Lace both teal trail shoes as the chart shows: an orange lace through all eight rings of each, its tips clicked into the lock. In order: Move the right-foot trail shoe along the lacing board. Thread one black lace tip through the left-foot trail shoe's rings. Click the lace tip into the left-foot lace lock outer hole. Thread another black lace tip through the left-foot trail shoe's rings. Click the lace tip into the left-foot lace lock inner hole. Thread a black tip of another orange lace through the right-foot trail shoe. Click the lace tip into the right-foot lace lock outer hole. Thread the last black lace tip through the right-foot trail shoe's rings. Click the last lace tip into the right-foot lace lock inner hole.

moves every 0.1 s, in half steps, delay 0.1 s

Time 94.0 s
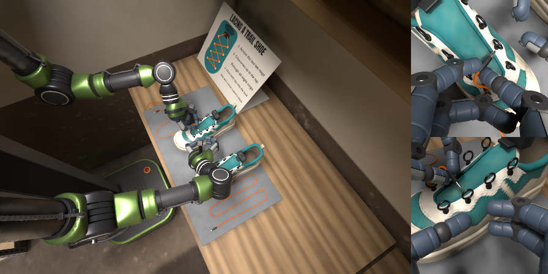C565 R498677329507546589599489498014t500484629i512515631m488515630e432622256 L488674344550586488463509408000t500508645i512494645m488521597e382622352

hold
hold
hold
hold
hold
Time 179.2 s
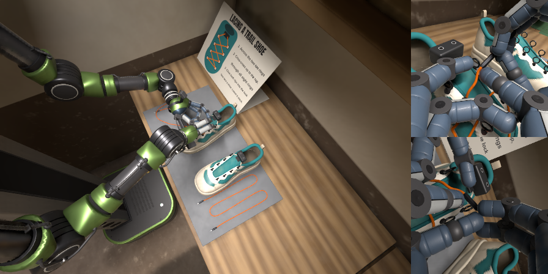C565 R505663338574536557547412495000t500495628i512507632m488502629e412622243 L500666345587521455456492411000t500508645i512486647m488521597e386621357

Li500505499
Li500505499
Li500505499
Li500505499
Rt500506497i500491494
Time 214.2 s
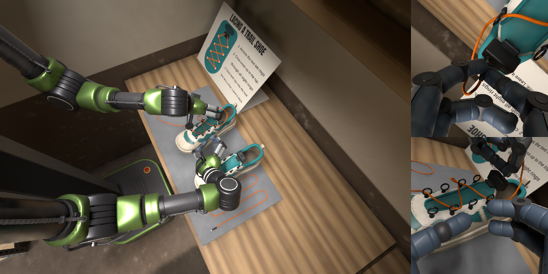C565 R504664324506525597588453507015t500484629i512515631m488515631e433622255 L512657349578561515445556562000t500511646i512499644m488521597e393619346

Lt500485495i500497498
L498498501t500484494i500502497
Lt500487494i500509495
Lt500492495i500512496
hold
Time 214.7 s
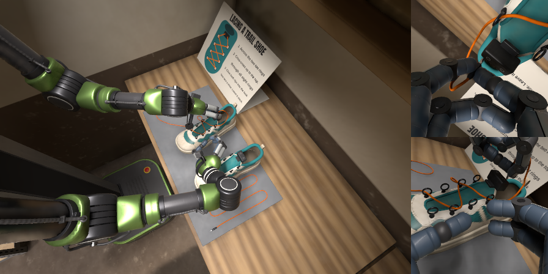C565 R504664324506525597588453507015t500484629i512515631m488515631e433622255 L512658349578561515445556562000t500501643i512489644m488521598e393619346

Lt500505501i500503500
L498496501t500504501i500502500
L498492501t500502501i500501500
L498490501t500498499
L497490499i501501500
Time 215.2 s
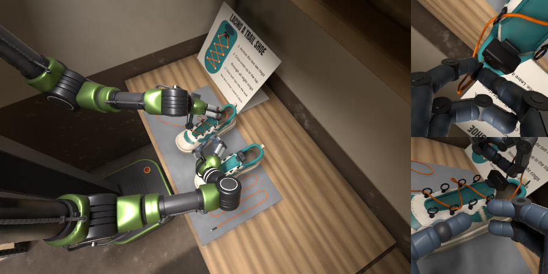C565 R504664324506525597588453507015t500484629i512515631m488515631e433622255 L512657349578561515445556562000t500506644i512490645m488521597e394619346

Li501501500
hold
hold
L499496503497500512500
L499496503497500526500
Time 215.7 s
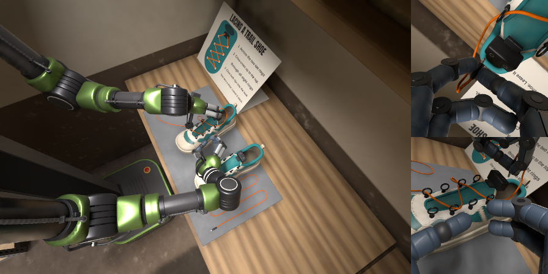C565 R504664324506525597588453507015t500484629i512515631m488515631e433622255 L512656349578561515445556562000t500505644i512489645m488521597e394619346

L502496504497500535500
L503498501499500534500
L501500502500500527500
L498502501500500518500
L496502502
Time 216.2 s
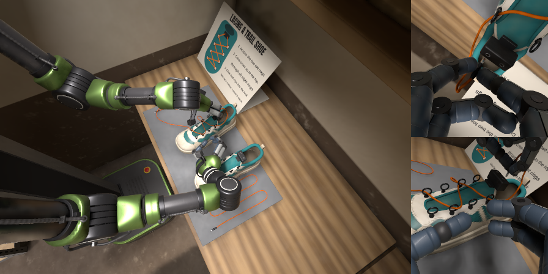C565 R504665324506525597588453507015t500484629i512515631m488515631e433622255 L513656350564575514435545561000t500505644i512489645m488521597e403616345

hold
hold
hold
L498502501
L498504501
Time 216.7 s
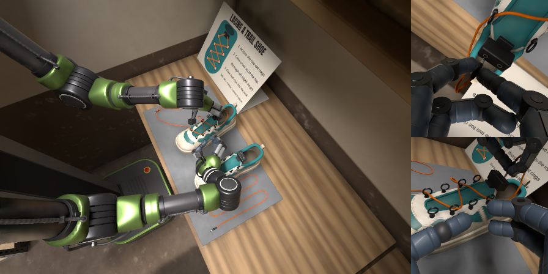C565 R504664324506525597588453507015t500484629i512515631m488515631e433622255 L512657350561578514433542561000t500505644i512489645m488521597e405616345

L497504499
L497504499
hold
hold
hold
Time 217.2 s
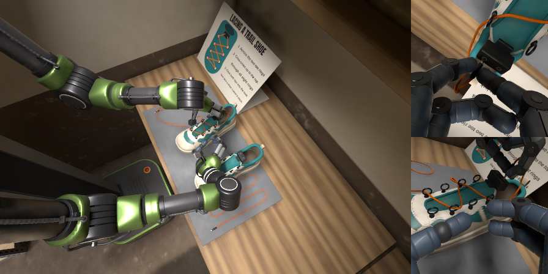C565 R504664324506525597588453507015t500484629i512515631m488515631e433622255 L513658350561578514433542561000t500505644i512489645m488521597e405616345

Rt500498506i500493502m500493502
Rm500491499
Rt500497506i500493502m500488493
Rt500495506i500494502m500488492
Rt500493506i500497503m500489492
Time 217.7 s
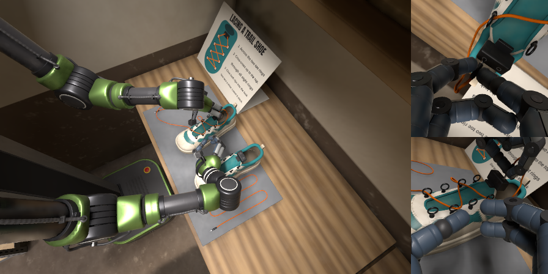C565 R504664324506525597588453507009t500480637i512508634m488504626e433622255 L513658350561578514433542561000t500505644i512489645m488521597e405616345

Rt500493505i500499503m500490491
Rt500492505i500501504m500490491
Rt500492505i500503504m500491491
Rt500493504i500503504m500492490
Rt500496502i500504504m500492490
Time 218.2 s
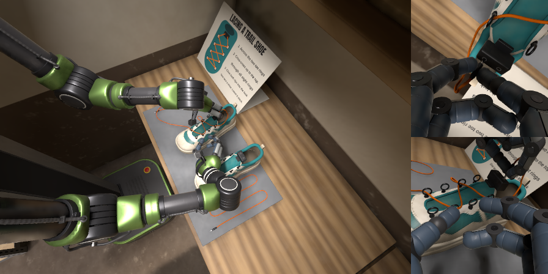C565 R504664324506525597588453507015t500468645i512509639m488489613e433622255 L513658350561578514433542561000t500505644i512489645m488521597e405616345

Ri500504504m500493490
Ri500504504m500494490
Ri500504504m500494491
Ri500505503m500495493
Ri500503502m500497496
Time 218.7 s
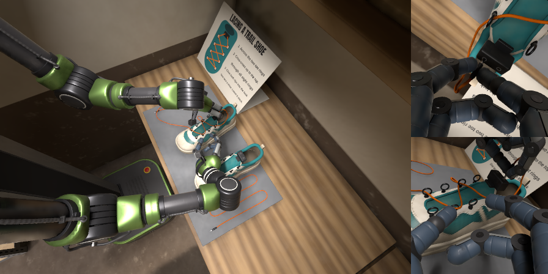C565 R504664324506525597588453507015t500466646i512516646m488480599e433622255 L513658350561578514433542561000t500505644i512489645m488521597e405616345

hold
R496500502
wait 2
Rt500513501
Rt500512501
Rt500513501
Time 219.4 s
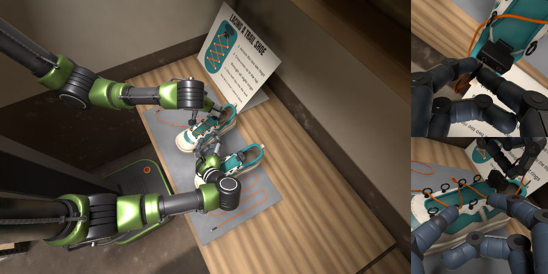C565 R503665324506525597588453507006t500475647i512518647m488479598e433622255 L513658350561578514433542561000t500505644i512489645m488521597e405616345

Rt500514499
Rt500515498
hold
hold
hold
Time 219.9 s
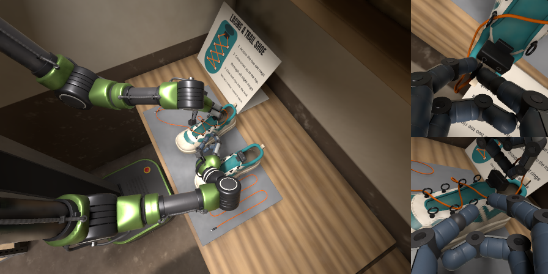C565 R503665324506525597588453507000t500492645i512518647m488479598e433622255 L513658350561578514433542561000t500505644i512489645m488521597e405616345

hold
Ri500511500
Ri500514502
Ri500514502
Ri500515501
Ri500513500
Ri500512499
